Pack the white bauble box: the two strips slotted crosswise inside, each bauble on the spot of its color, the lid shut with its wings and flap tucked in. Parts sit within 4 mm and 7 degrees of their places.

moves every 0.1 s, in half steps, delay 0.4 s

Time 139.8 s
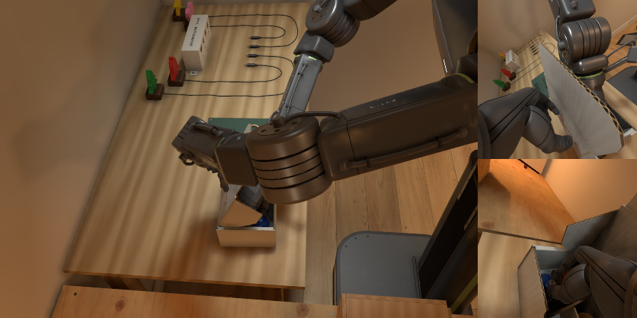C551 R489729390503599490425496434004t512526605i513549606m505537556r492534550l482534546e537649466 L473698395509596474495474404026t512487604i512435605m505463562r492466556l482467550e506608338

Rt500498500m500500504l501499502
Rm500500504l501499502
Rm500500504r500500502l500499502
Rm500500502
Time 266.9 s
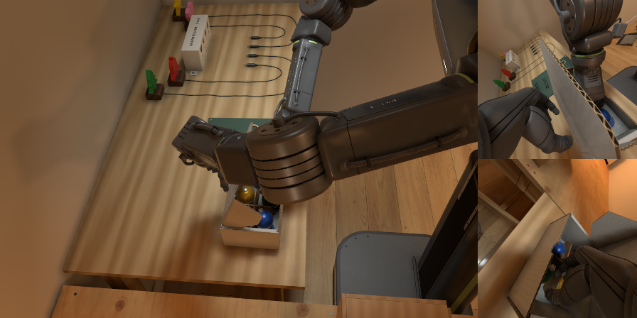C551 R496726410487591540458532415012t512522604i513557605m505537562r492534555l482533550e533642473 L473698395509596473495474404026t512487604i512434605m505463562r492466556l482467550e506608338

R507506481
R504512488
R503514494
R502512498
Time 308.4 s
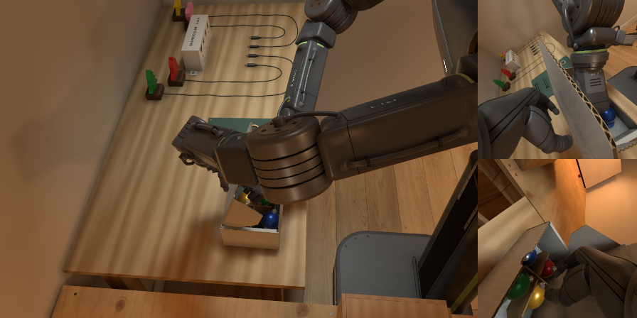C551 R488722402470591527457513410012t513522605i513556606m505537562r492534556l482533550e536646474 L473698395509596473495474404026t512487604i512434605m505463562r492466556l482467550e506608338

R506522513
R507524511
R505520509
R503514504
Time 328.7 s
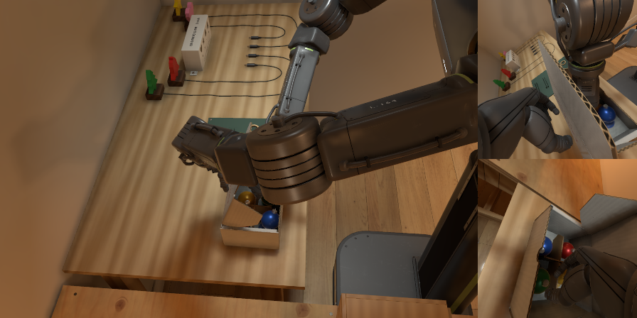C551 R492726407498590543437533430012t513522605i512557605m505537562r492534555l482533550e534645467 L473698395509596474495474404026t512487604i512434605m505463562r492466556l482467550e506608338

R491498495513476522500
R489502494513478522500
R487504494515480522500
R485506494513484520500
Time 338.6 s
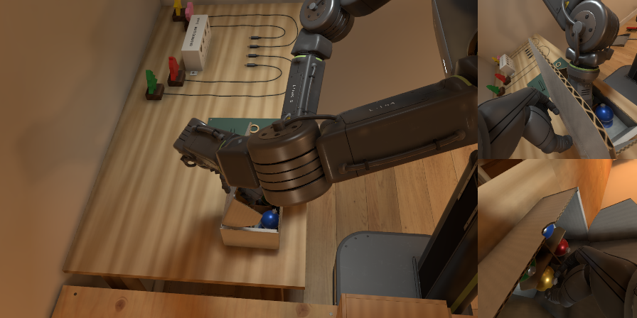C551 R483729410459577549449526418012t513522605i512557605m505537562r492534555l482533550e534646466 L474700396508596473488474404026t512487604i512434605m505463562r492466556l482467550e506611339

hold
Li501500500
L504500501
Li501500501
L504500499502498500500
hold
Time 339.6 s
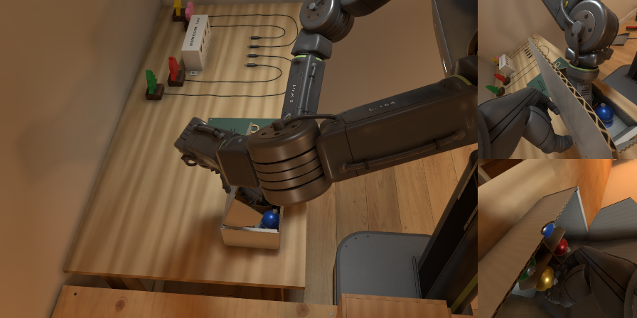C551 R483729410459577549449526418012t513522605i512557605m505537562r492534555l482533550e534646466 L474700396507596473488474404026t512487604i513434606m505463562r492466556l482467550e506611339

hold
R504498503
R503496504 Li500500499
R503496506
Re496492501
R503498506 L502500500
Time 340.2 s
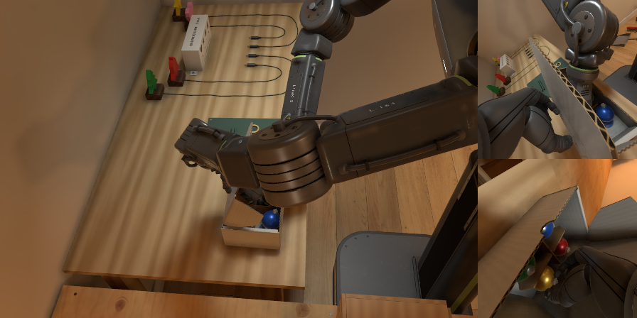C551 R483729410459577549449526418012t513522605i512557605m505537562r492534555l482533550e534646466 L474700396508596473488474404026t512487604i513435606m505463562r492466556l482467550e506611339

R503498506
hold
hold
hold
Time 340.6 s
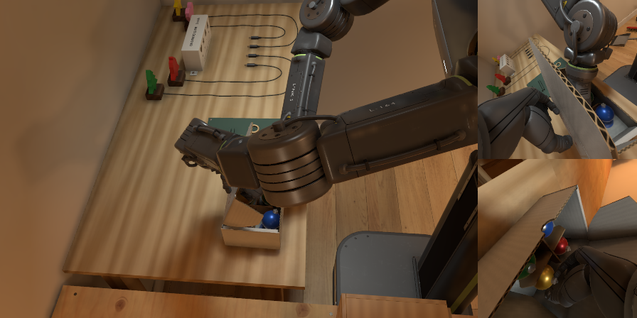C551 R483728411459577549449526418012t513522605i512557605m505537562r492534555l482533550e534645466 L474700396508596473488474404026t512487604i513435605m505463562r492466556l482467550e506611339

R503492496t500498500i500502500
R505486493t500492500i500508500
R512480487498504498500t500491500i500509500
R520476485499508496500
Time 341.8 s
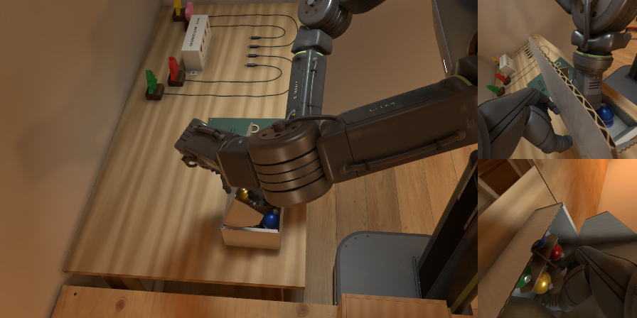C551 R489722406468580551444527422025t513513605i513566605m505537562r492534555l482533550e533644466 L474700396508596473488474404026t512487604i513435605m505463562r492466556l482467550e506611339

R507496495499526476500
R509494495499528478500e493494477
R511492493497528479500
R515490494497528479500
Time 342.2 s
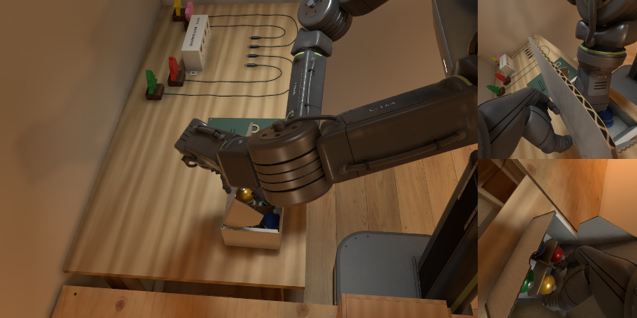C551 R492721405484583554438534429025t513513605i513566605m505537562r492534555l482533550e533644463 L474700396508596473488474404026t512487604i513435605m505463562r492466556l482467550e506611339

R515490492495530479500
R517490494495530479500
R517490492494530481500
R517490492494530481500
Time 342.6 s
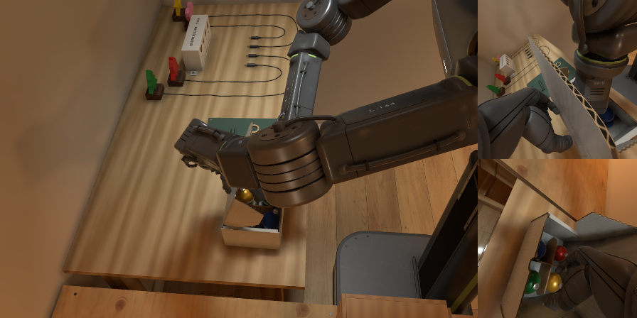C551 R494720404502584553432541439025t513513605i513566605m505537562r492534555l482533550e532643460 L474700396508596473488474404026t512487604i513435605m505463562r492466556l482467550e506611339

R519496491493528481500e498496488
R519500491490528483500e491490489
R519508491490524487500
R519512491489520488500
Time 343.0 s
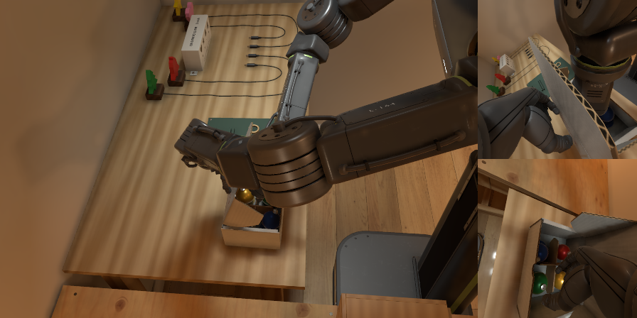C551 R497718402520585549428547449025t513513605i513566605m505537562r492534555l482533550e532644458 L474700396508596473488474404026t512487604i513435605m505463562r492466556l482467550e506611339

R517516492489516490500
R517518492489514492500
R517520492489512492500
R515518492491510495500
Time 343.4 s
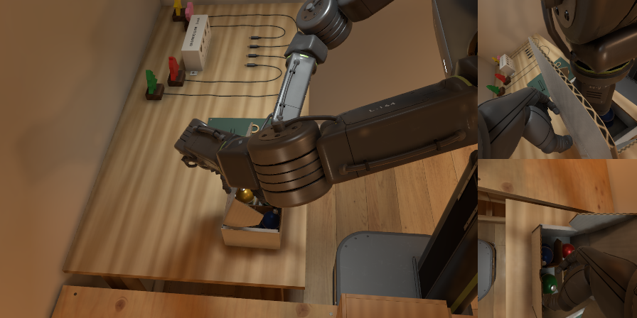C551 R501720400535585540425551457025t513513605i513566605m505537562r492534555l482533550e532643457 L474700396508596473488474404026t512487604i513435605m505463562r492466556l482467550e506611339

hold
R506506499496504497500
hold
hold
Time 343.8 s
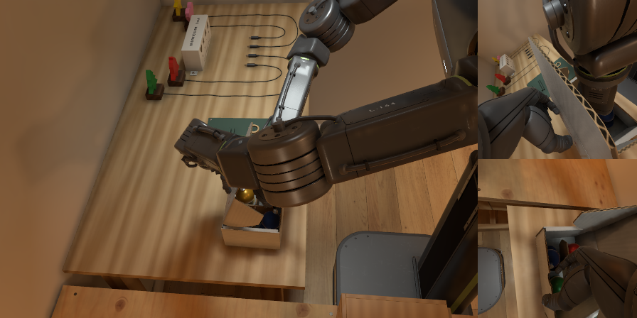C551 R503723398541585533425552459025t513513605i513566605m505537562r492534555l482533550e533645457 L474700396508596473488474404026t512487604i513435605m505463562r492466556l482467550e506611339

hold
R504502501
R504504501
R504508501
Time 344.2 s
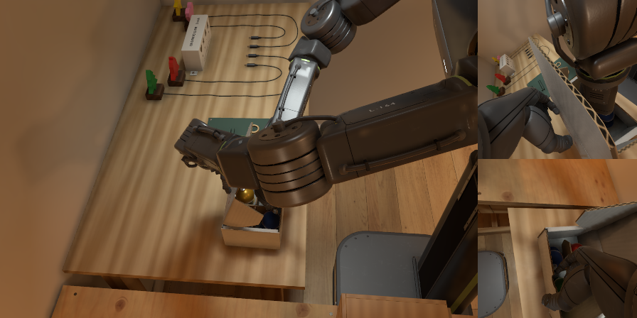C551 R503723398542585531425552460025t513513605i513566605m505537562r492534555l482533550e534646457 L474700396508596473488474404026t512487604i513435605m505463562r492466556l482467550e506611339

R504508503
R504508503
R504508503
R504504501
R502502498
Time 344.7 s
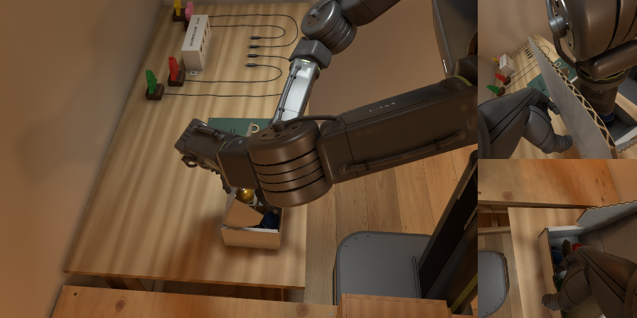C551 R504725398542585531425552460025t513513605i513566605m505537562r492534555l482533550e534647457 L474700396508596473488474404026t512487604i513435605m505463562r492466556l482467550e506611339

hold
R501498496
R501498496
R499498496
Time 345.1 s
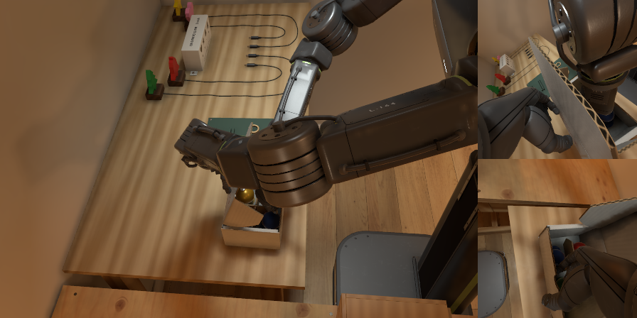C551 R504726398542585531425552460025t513513605i513566605m505537562r492534555l482533550e535647456 L474700396508596473488474404026t512487604i513435605m505463562r492466556l482467550e506611339

R498498498
R498496498
R498496498
R498496498500502502500
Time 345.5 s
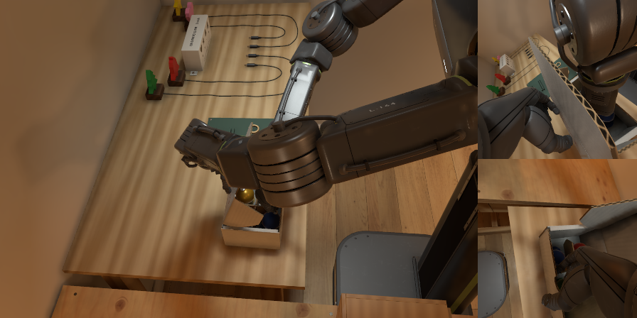C551 R503726397542585531425552460025t513513605i513566605m505537562r492534555l482533550e535647455 L474700396508596473488474404026t512487604i513435605m505463562r492466556l482467550e506611339

R498498498
R498498498497502504500
R500498498497502506500
R500498498497502508500
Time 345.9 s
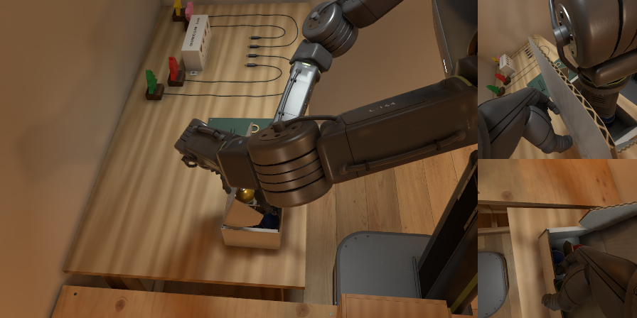C551 R503725397542585531425552460025t513513605i513566605m505537562r492534555l482533550e534647455 L474700396508596473488474404026t512487604i513435605m505463562r492466556l482467550e506611339

R502498498497502508500
R500498498497502508500
R501498496497504508500
R501498496497504508500
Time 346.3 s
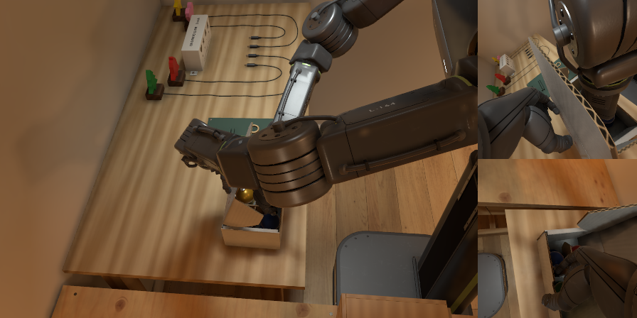C551 R502725396540587530423549460025t513513605i513566605m505537562r492534555l482533550e535647455 L474700396508596473488474404026t512487604i513435605m505463562r492466556l482467550e506611339

hold
hold
hold
hold
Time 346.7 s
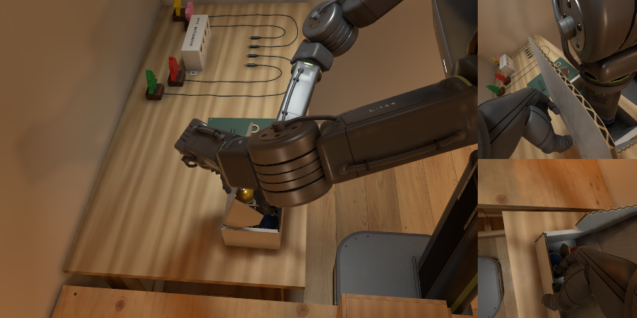C551 R502725396537588528420546461025t513513605i513566605m505537562r492534555l482533550e535647456 L474700396508596473488474404026t512487604i513435605m505463562r492466556l482467550e506611339

R503498504
R505496505
R507496507499500496500
R509498509497500494500
R509500509497500492500
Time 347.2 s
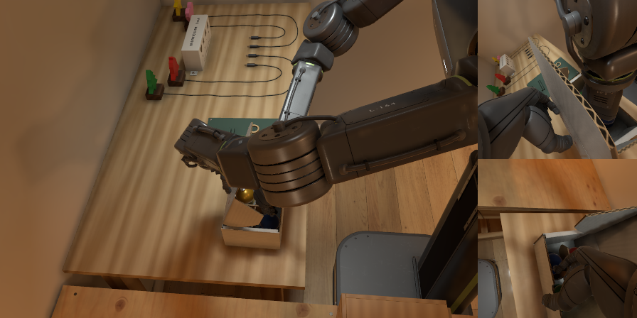C551 R502725395536589527419544461025t513513605i513566605m505537562r492534555l482533550e535647456 L474700396508596473488474404026t512487604i513435605m505463562r492466556l482467550e506611339

R509502509495500491500
R507502507497500492500
R507502507497500494500
R505504505
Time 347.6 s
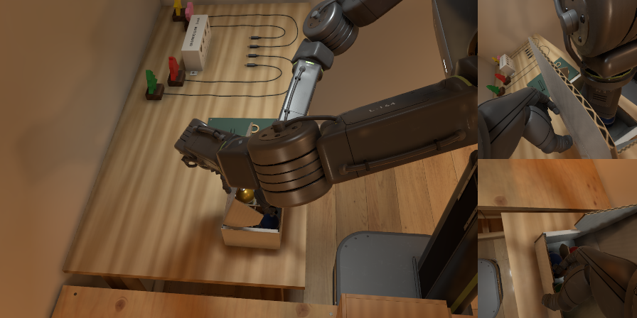C551 R502725396538589526420546461025t513513605i513566605m505537562r492534555l482533550e535648458 L474700396508596473488474404026t512487604i513435605m505463562r492466556l482467550e506611339

R503504504498500498500
R502506502
R502506502
R502504500500502502500
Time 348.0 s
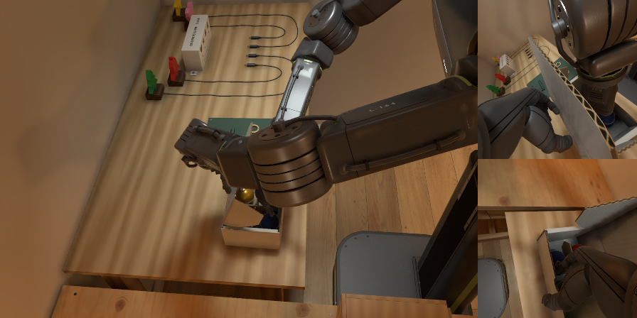C551 R503725397542587525422548460025t513513605i513566605m505537562r492534555l482533550e536648459 L474700396508596473488474404026t512487604i513435605m505463562r492466556l482467550e506611339

R500502498499502504500
R501500496497500506500
R501500496497500508500
R501500496497500508500
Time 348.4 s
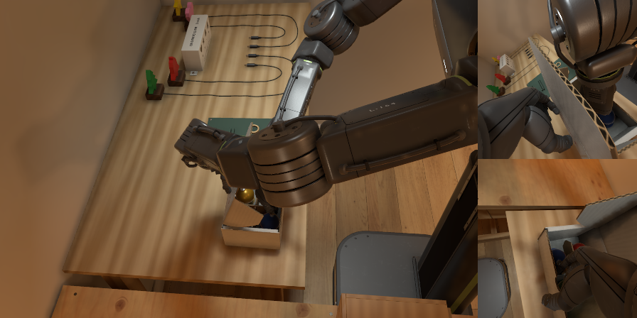C551 R504727397542587524423549460025t513513605i513566605m505537562r492534555l482533550e536648458 L474700396508596473488474404026t512487604i513435605m505463562r492466556l482467550e506611339

R500500498499502508500
R498500498499502508500
R498500498499502508500
R501500496497500508500
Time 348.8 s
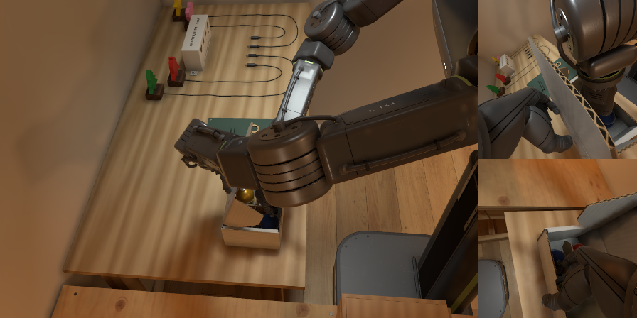C551 R503727396539589523421545459025t513513605i513566605m505537562r492534555l482533550e536649459 L474700396508596473488474404026t512487604i513435605m505463562r492466556l482467550e506611339

R501500496497500508500
R501500496497500508500
R498500498497500508500
hold
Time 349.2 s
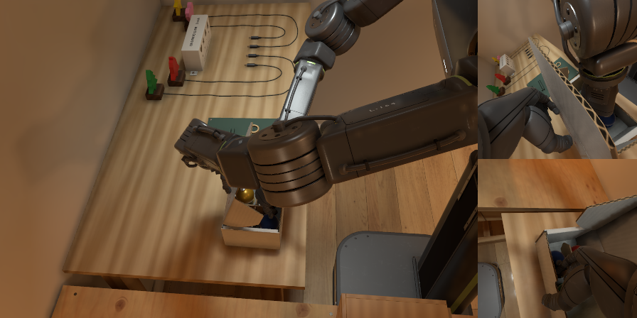C551 R502727396536591522419542460025t513513605i513566605m505537562r492534555l482533550e537649459 L474700396508596473488474404026t512487604i513435605m505463562r492466556l482467550e506611339

hold
hold
hold
R504496501e494494499
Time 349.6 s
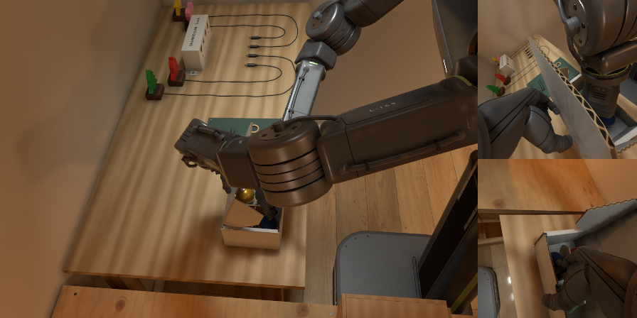C551 R502727395532592520417538459025t513513605i513566605m505537562r492534555l482533550e537649460 L474700396508596473488474404026t512487604i513435605m505463562r492466556l482467550e506611339

R506494499
R506494497500500498500
R507494495501498496500
R505494493499496492500
R505496493499496492500
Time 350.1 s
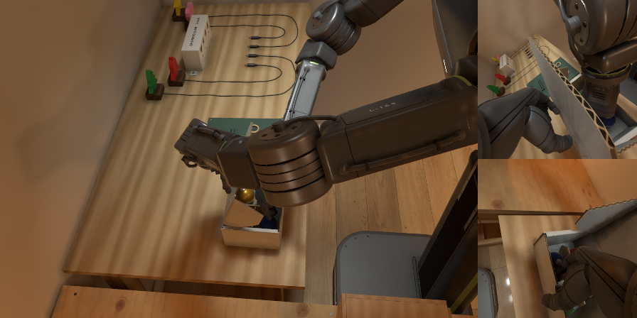C551 R502727395532593520417538459025t513513605i513566605m505537562r492534555l482533550e537649460 L474700396508596473488474404026t512487604i513435605m505463562r492466556l482467550e506611339

R503496492499496492500
R501498494
R499498496500498500500
R499498496499500504500
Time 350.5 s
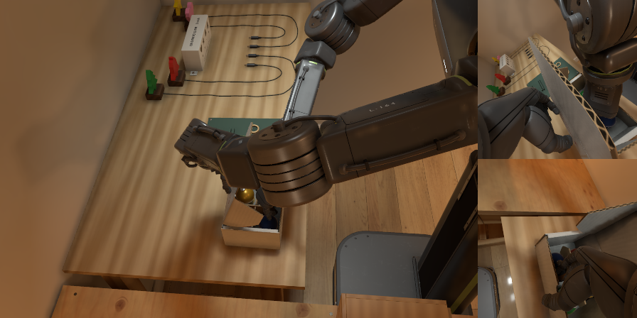C551 R503727394534592521418540458025t513513605i513566605m505537562r492534555l482533550e536648459 L474700396508596473488474404026t512487604i513435605m505463562r492466556l482467550e506611339

R498498498499502506500
R500498498499502506500
R498498500497502508500
R498498500497502508500
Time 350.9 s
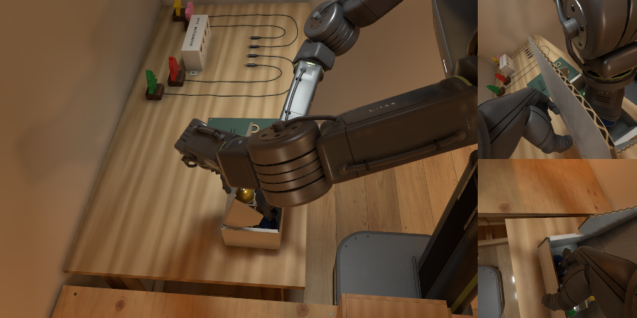C551 R502726393536591521420542457025t513513605i513566605m505537562r492534555l482533550e536648457 L474700396508596473488474404026t512487604i513435605m505463562r492466556l482467550e506611339

R498498500497502508500
R498498498499502508500
R498500498499502508500
R498500498499502508500
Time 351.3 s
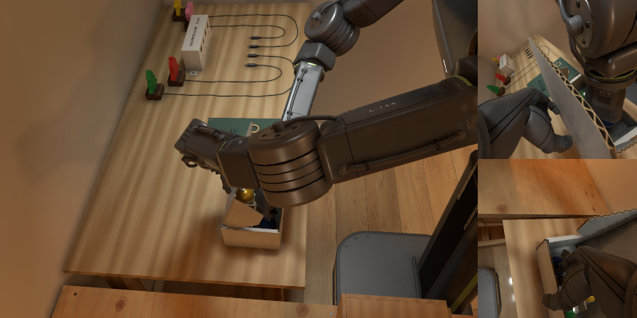C551 R502726393533592520418538457025t513513605i513566605m505537562r492534555l482533550e536649458 L474700396508596473488474404026t512487604i513435605m505463562r492466556l482467550e506611339

R500500500499502506500
R502498500
hold
hold
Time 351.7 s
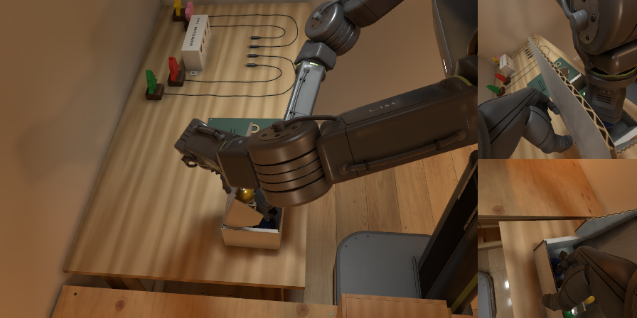C551 R501726392529594519416535458025t513513605i513566605m505537562r492534555l482533550e537649458 L474700396508596473488474404026t512487604i513435605m505463562r492466556l482467550e506611339

hold
R504494503
R505488505500500502500
R503478506501498504500
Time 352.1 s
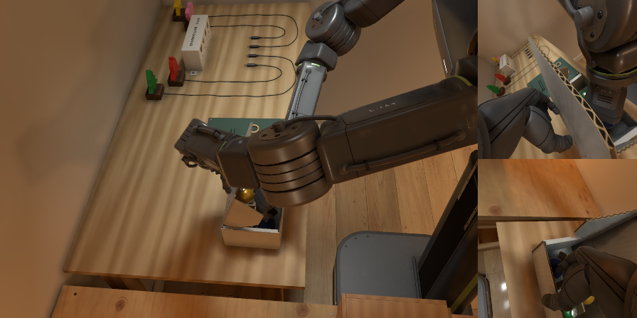C551 R501726392528594518415533458025t513513605i513566605m505537562r492534555l482533550e537649458 L474700396508596473488474404026t512487604i513435605m505463562r492466556l482467550e506611339

R501470510503498508500
R496464514504496513500
R490462517508492517500
R483470518509486519500
R479482521513482522500
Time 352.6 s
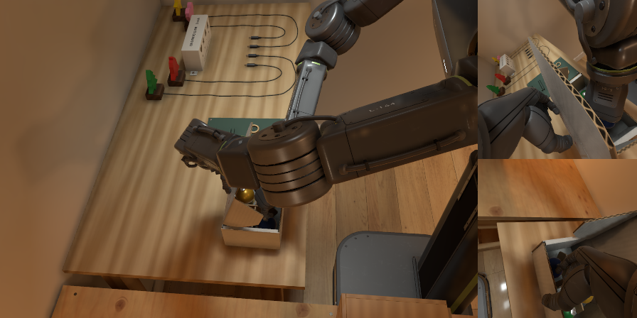C551 R501724393526595519415532458025t513513605i513566605m505537562r492534555l482533550e536649460 L474700396508596473488474404026t512487604i513435605m505463562r492466556l482467550e506611339

R475496521513478522500
R471506520513476522500e488486500
R475512519514476518500
R480510515510480513500
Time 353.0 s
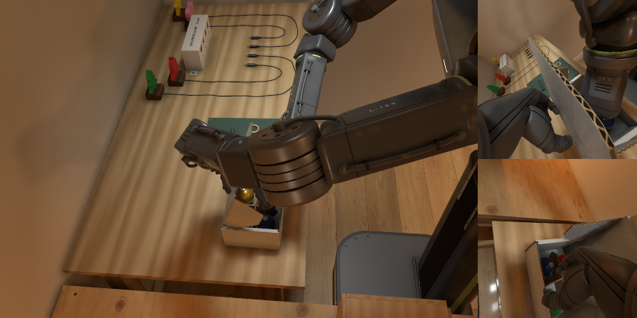C551 R499719395517596524414526455025t513513605i513566605m505537562r492534555l482533550e535647464 L474700396508596473488474404026t512487604i513435605m505463562r492466556l482467550e506611339

R488506511507488509500
hold
hold
hold
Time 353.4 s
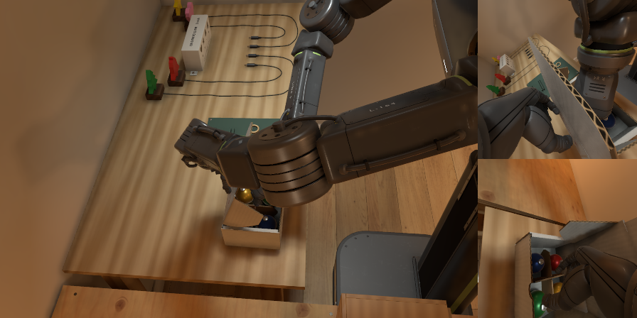C551 R494720398502595532418520446025t513513605i513566605m505537562r492534555l482533550e533645464 L474700396508596473488474404026t512487604i513435605m505463562r492466556l482467550e506611339

hold
R500500502501494506500
R499500504500488512500
R499502504502480518500
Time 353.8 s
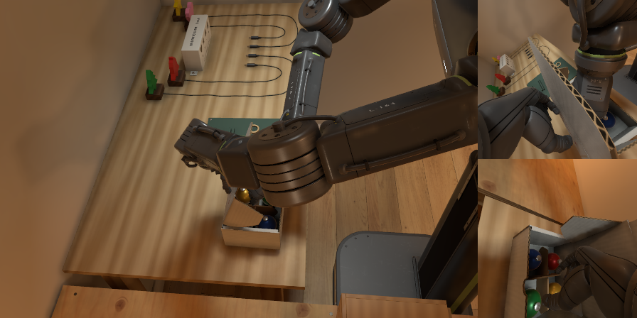C551 R492721399499594534420519444025t513513605i513566605m505537562r492534555l482533550e533645464 L474700396508596473488474404026t512487604i513435605m505463562r492466556l482467550e506611339

R499504506503474523500
R497504508504470527500
R495506507502470527500
R489510507502472527500
R483514506503476523500
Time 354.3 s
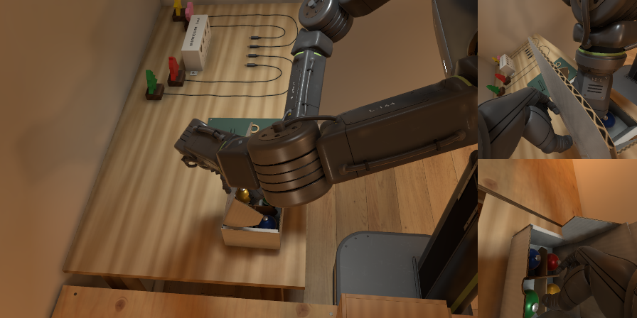C551 R491721400488593535424513437025t513513605i513566605m505537562r492534555l482533550e534645466 L474700396508596473488474404026t512487604i513435605m505463562r492466556l482467550e506611339

R479516505502480518500
R477518507502484516500
R475518505500488514500
R475520505500490512500
